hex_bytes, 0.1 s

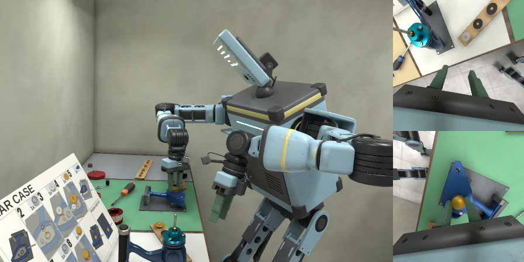R -55 468 1161, 1 100 -1, -76 0 -65, 31. L 88 384 766, -25 96 -15, 49 26 83, 49. Base. Camera 540, 1 19 98, 100 -7 0

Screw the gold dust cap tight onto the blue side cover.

7FC7FB80180680DACDFFF8008008008008008008DD800800800
